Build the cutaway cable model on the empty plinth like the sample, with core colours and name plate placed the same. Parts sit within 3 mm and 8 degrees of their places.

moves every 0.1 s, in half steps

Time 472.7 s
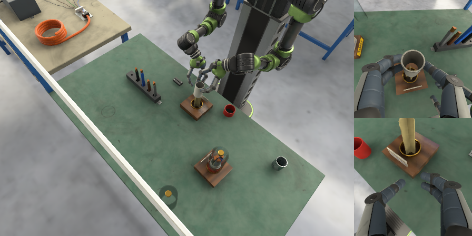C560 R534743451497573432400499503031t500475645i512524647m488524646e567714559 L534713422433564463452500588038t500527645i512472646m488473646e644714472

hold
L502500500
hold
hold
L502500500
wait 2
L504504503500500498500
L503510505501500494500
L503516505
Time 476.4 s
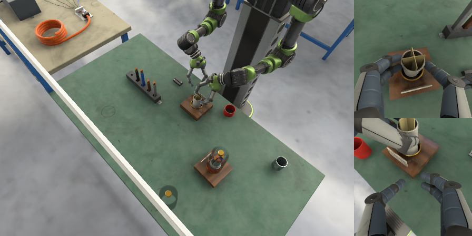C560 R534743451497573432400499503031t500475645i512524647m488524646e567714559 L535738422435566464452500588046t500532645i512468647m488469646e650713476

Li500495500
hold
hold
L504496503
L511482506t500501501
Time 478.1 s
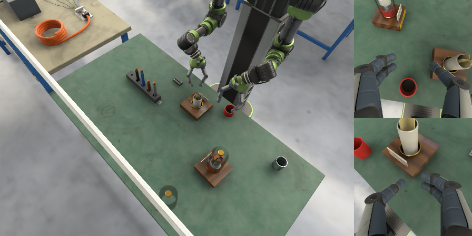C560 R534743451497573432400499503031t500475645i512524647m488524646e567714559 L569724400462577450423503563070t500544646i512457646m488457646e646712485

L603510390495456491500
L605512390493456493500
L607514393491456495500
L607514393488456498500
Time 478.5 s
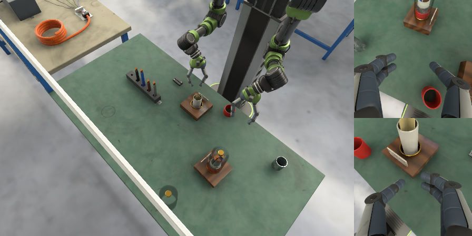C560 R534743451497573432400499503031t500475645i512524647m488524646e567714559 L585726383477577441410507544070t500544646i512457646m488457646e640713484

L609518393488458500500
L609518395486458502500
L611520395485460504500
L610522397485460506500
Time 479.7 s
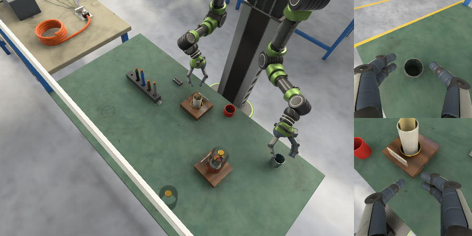C560 R534743450497573432400499503031t500475645i512524647m488524646e567714559 L627737342507565424400501491070t500544646i512457646m488457646e633715470

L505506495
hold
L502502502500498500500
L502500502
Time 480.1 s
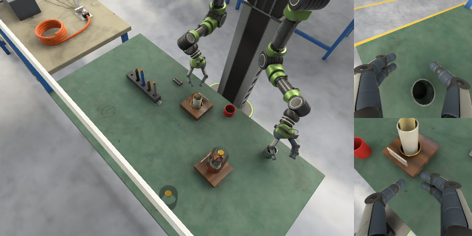C560 R534743450497573432400499503031t500475645i512524647m488524646e567714559 L628737341508564424401500489070t500544646i512457646m488457646e633715470

hold
hold
L491492521500506500500
L482488542500512500500
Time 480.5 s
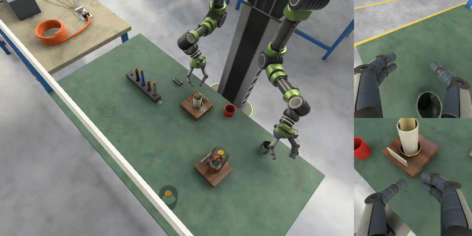C560 R534743450497573432400499503031t500475645i512524647m488524646e567714559 L627737342508564424401500490070t500544646i512457646m488457646e633715471

L469480570500524500500
L461474585500534500500
L463482584500536500500
L468494568500532500500
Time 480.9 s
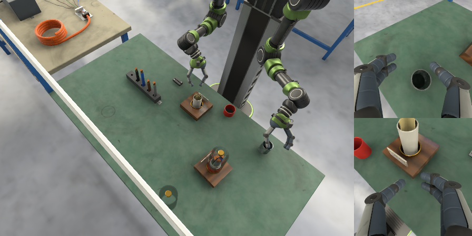C560 R534743451497573432400499503031t500475645i512524647m488524646e567714559 L622734354495564423400500506070t500544646i512457646m488457646e632714479

L479508543500522500500
L487516522500514500500
L495516509
L498514502500504500500
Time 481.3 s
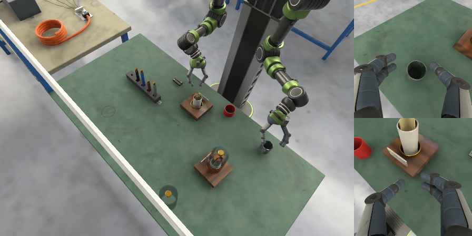C560 R534743450497573432400499503031t500475645i512524647m488524646e567714559 L619736358489564424401500514070t500544646i512457646m488457646e631714482

hold
hold
hold
hold
L494494513
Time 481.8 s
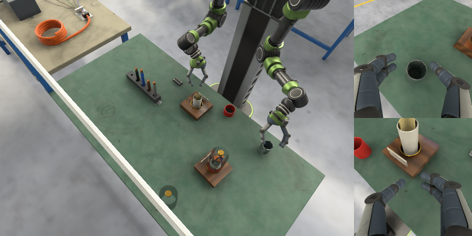C560 R534743450497573432400499503031t500475645i512524647m488524646e567714559 L619737357489564424401500515070t500544646i512457646m488457646e631714482

L488490525
L486492528
L488498525500502502500
L494504515
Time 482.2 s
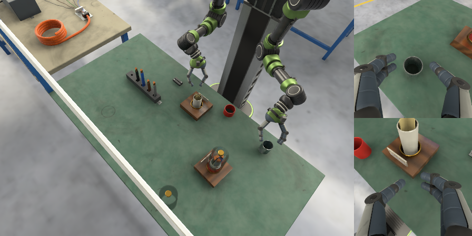C560 R534743451497573432400499503031t500475645i512524647m488524646e567714559 L617736361489564424401500515070t500544646i512457646m488457646e631713485

L497506508
L500504502500500500500
hold
L500500502
hold
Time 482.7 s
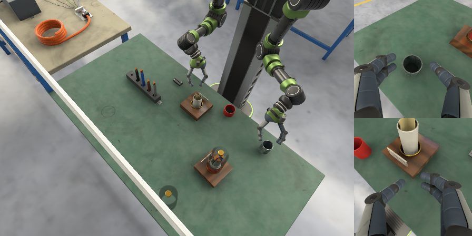C560 R534743450497573432400499503031t500475645i512524647m488524646e567714559 L617737361488564424401500515070t500544646i512457646m488457646e631713486

hold
hold
L499512494
L498528488
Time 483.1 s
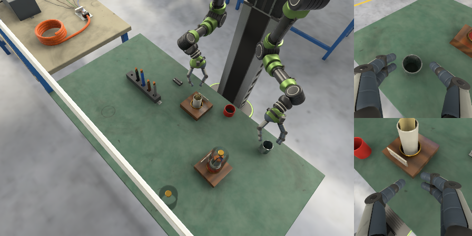C560 R534743451497573432400499503031t500475645i512524647m488524646e567714559 L617738361488564424401500515070t500544646i512457646m488457646e631713486

L498540486
L499546490
L501544496
L500538500
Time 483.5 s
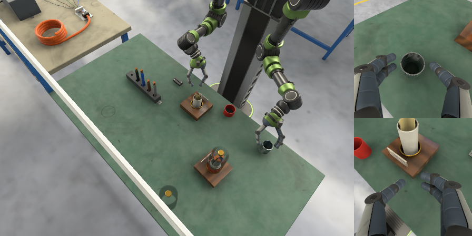C560 R534743450497573432400499503031t500475645i512524647m488524646e567714559 L616745359488564424401500515070t500544646i512457646m488457646e631713485

L502526500
L502514502
hold
Lt500496500i500504500m500504500
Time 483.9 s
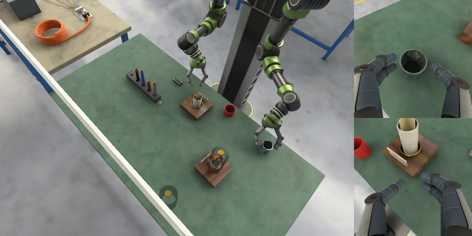C560 R534743450497573432400499503031t500475645i512524647m488524646e567714559 L617748359488564424401500515069t500544646i512457646m488457646e631713485

Lt500488500i500512500m500512500
Lt500488500i500512500m500512500
Lt500492500i500507500m500507500
Lt500491498i500507499m500507499
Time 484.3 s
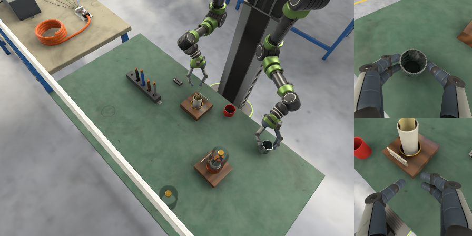C560 R534743450497573432400499503031t500475645i512524647m488524646e567714559 L617748359488564424401500515049t500533646i512467647m488468647e631713485

Lt500480494i500515497m500515497
Lt500469488i500525493m500524493
Li500525493m500524493
Li500526493m500525493
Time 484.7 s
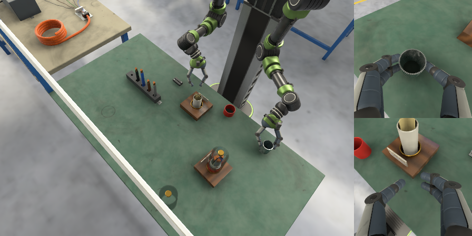C560 R534743450497573432400499503031t500475645i512524647m488524646e567714559 L617748359488564424401500515044t500530644i512468646m488469646e631713485

Lt500473491i500525493m500524493
Lt500474492m500523494
Lt500475492i500523494m500522494
Lt500476492
Li500522494m500521494
Lt500476493
L500496502t500477493
L500484502
L497466504500502500500
L488438510500508500500
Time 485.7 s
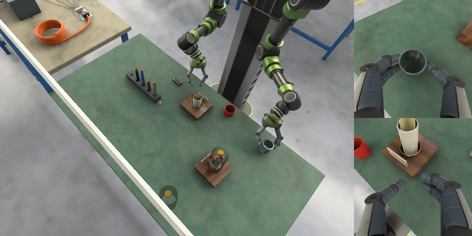C560 R534743450497573432400499503031t500475645i512524647m488524646e567714559 L616745359488564424401500515045t500530644i512468646m488469646e631713485

L477416521500512500500
L454400538500518500500
L436398553500522500500
L417406567500526500500
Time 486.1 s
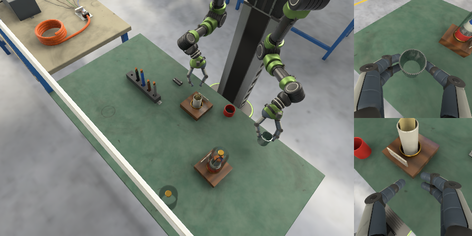C560 R534743450497573432400499503031t500475645i512524647m488524646e567714559 L609731365481564426403500525045t500530644i512468646m488469646e632713486

L408416573500528500500
L401428578500530500500
L397436582500532502500
L394444585500534502500
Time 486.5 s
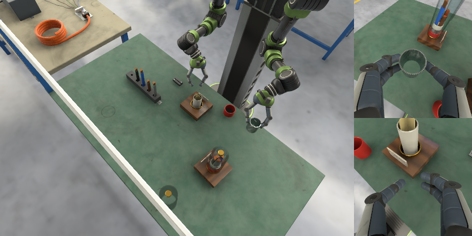C560 R534743450497573432400499503031t500475645i512524647m488524646e567714559 L593719377470565430408500539045t500530644i512468646m488469646e636712489

L392450587500536502500
L390456587500538500500
L390460587500538500500
L388464587500538502500
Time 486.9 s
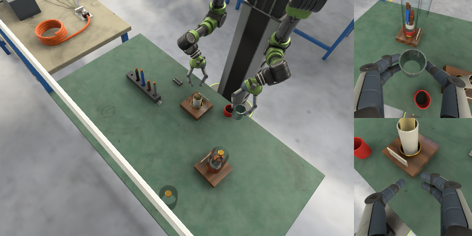C560 R534743451497573432400499503031t500475645i512524647m488524646e567714559 L576713390457565437417500556045t500530644i512468646m488469646e642712489

L388468589500538502500
L386474588500538502500
L386480590500538502500
L384488588500536500500
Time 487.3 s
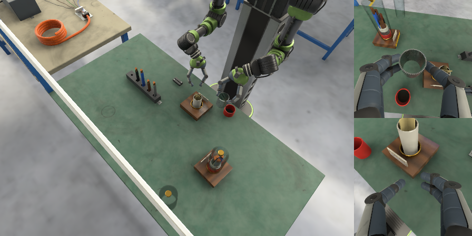C560 R534743451497573432400499503031t500475645i512524647m488524646e567714559 L558709404445564446430500571045t500530644i512468646m488469646e647712484

L384498588500536500500
L388510585500534500500
L397524580502532502500
L420534563502526502500
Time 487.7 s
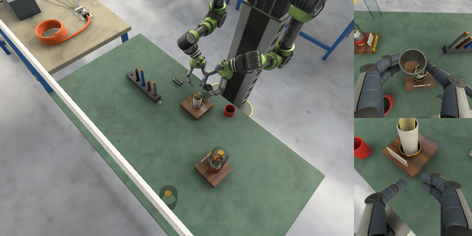C560 R534743450497573432400499503031t500475645i512524647m488524646e567714559 L541711417437565457444500583045t500530644i512468646m488469646e646714475

L443540546502522502500
L468536526
L484530514500510500500
L495520507
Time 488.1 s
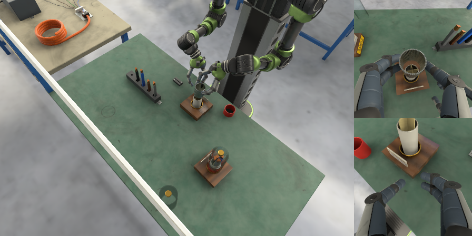C560 R534743450497573432400499503031t500475645i512524647m488524646e567714559 L535716421434564462450500587045t500530644i512468646m488469646e645714473

L499514504500504500500
hold
hold
hold
hold
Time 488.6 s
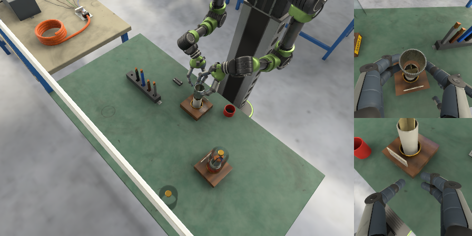C560 R534743451497573432400499503031t500475645i512524647m488524646e567714559 L535718422433564463451500587045t500530644i512468646m488469646e646714473

L500510502500500498500
L500522502501500494500
L500530502
L502532502
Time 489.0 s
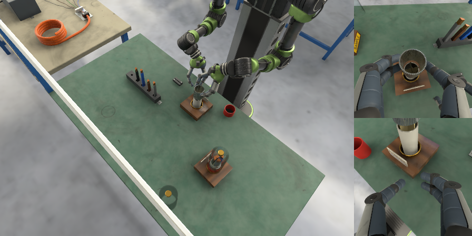C560 R534743450497573432400499503031t500475645i512524647m488524646e567714559 L534721422435566463451501587045t500530644i512468646m488469646e646714473

L502528502t500478494
L502524502
hold
hold
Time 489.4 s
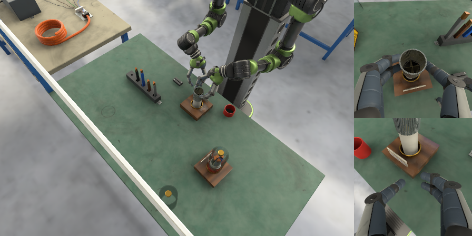C560 R534743451497573432400499503031t500475645i512524647m488524646e567714559 L534725422435566463451501587045t500531645i512469646m488470646e647714474

L502502502
hold
Li500521494m500519495
hold
L502500502t500478494i500520494
L502514500
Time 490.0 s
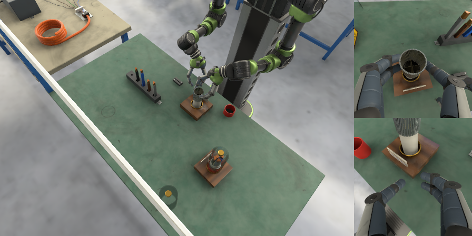C560 R534743450497573432400499503031t500475645i512524647m488524646e567714559 L534725422435566463451501587045t500531645i512469646m488470646e647714474

L502530500
L504548501
L504562503
L502566502
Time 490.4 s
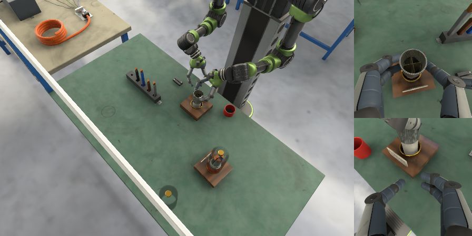C560 R534743451497573432400499503031t500475645i512524647m488524646e567714559 L534732422435566463452501587045t500531645i512469646m488470646e648714475

L502564502
L502554502
L502542502
L502526502
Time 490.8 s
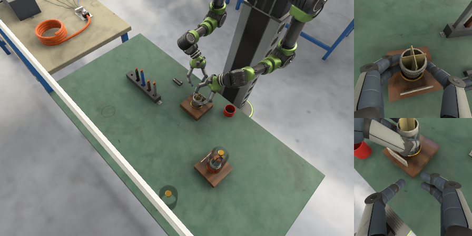C560 R534743451497573432400499503031t500475645i512524647m488524646e567714559 L534741422435566463451501587045t500531645i512469646m488470646e650713476

L502512502
hold
hold
hold
Lt500488498i500510498m500510498
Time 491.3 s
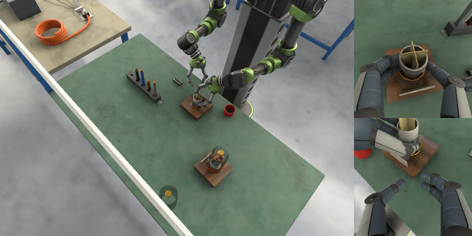C560 R534743451497573432400499503031t500475645i512524647m488524646e567714559 L534743422435566463452501587045t500531645i512469646m488470646e650713476

Lt500501500i500501500m500501500
Lt500501500i500499500m500498500
Lt500502500i500497500m500497500
Lt500503500i500496500m500496500
Lt500507500i500493500m500493500
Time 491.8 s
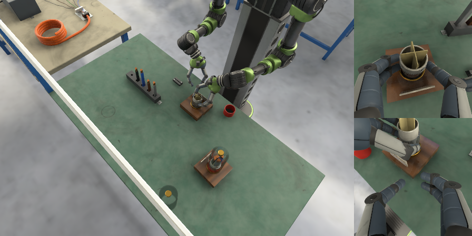C560 R534743451497573432400499503031t500475645i512524647m488524646e567714559 L534742422435566463451501587052t500535645i512466646m488466646e650713476

hold
Lm500495500
hold
hold
R490498502498502502500 L506492503
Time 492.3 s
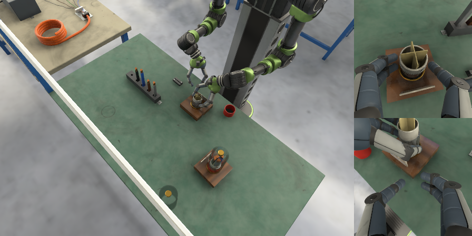C560 R534743451497573432400499503031t500475645i512524647m488524646e567714559 L534742422435566463451501587063t500540645i512461646m488461646e650713476

R471496506493506503500 L515476508
R444490512487514506500 L526458516t500507500i500493500m500493500
R416484520481524507500 L535442521
R401480526474532510500 L551432522500492498500
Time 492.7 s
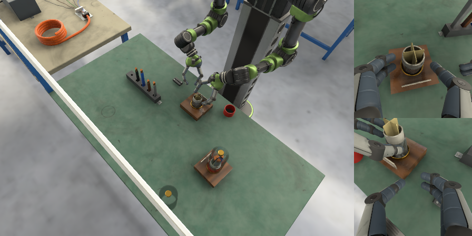C560 R525742452490568428401497511031t500475645i512524647m488524646e569714558 L538736424435566463451501587073t500546645i512455646m488456646e652712478

R399478527472536512500 L574428521503484496500i500497500m500497500
R405478528470538514500 L593436512505472495500
R413480528468540513500 L605454501507462493500
R420482524467542515500 L606476492509456493500
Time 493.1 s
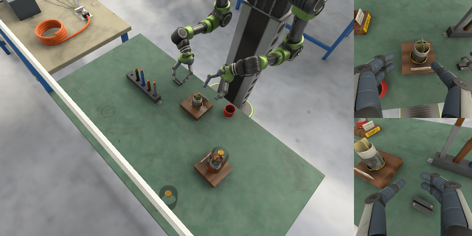C560 R509738456471555421405494531032t500475645i512524647m488524646e575712559 L552727425443569456439500579076t500547645i512454646m488454646e661709485

R422484521467542515500 L603492485509452493500
R420486519467542515500 L598508480511452492500
R417488514468540513500 L593518475511452492500
R410494507468540513500 L587532472509452491500
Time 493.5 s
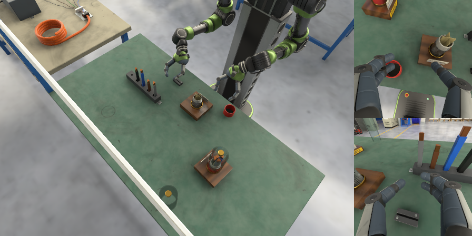C560 R496736458450538422415494552032t500475645i512524647m488524646e580711560 L568728422458574448421498561076t500547645i512454646m488454646e668703495

R400502495470538512500 L584548468509454491500
R403510486474534512500 L569558470507460493500
R414516477478528509500 L550560475505470495500
R437518474485520506500 L529552482505480497500
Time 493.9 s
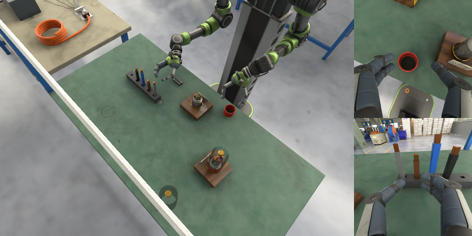C560 R481737456435524428425498566032t500475645i512524647m488524646e576713557 L578737417472578444410499544076t500547645i512454646m488454646e670700502

R459514478 L514540488503488496500
R476510482496506501500 L507526493
R488506488498504502500 L503516496
R493504493
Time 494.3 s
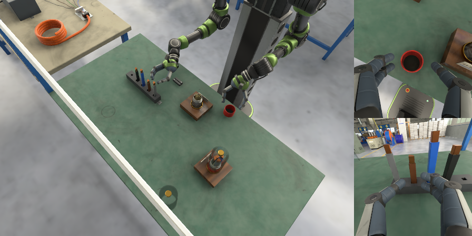C560 R477739454432521430428499569032t500475645i512524647m488524646e571714555 L579741416475579444409500541076t500547645i512454646m488454646e670700502

L500504500
L500502500
hold
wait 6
L497510493500498500500
